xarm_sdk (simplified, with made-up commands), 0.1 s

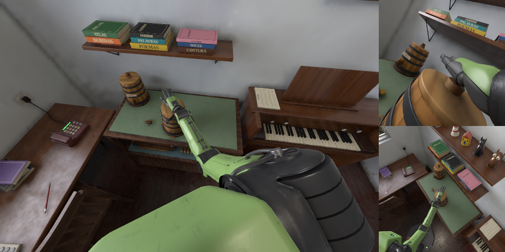R 698 -150 993, 55 1 -83, 83 0 55, 30, tips 56 104 74, 27 143 97, 4 153 102, -18 145 97. Base. Camera 113 -28 1646, 50 -22 -84, -41 -91 0
arm.set_servo_cartesian([698.2, -149.6, 992.8, 146.6, -0.6, 90.1])
arm.set_gripper_position(261)
arm.move_thumb(55.6, 103.8, 74.4)
arm.move_index(26.9, 143.4, 96.6)
arm.move_middle(4.1, 153.2, 101.9)
arm.move_ring(-17.8, 145.3, 97.3)
base.move(0.0, 0.0, 0.0)

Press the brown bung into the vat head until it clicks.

arm.set_servo_cartesian([700.4, -149.6, 988.7, 146.7, -0.6, 90.1])
arm.set_gripper_position(262)
arm.move_thumb(55.9, 103.6, 73.8)
arm.move_index(26.9, 143.5, 96.4)
arm.move_middle(4.2, 153.3, 101.8)
arm.move_ring(-17.7, 145.2, 97.4)
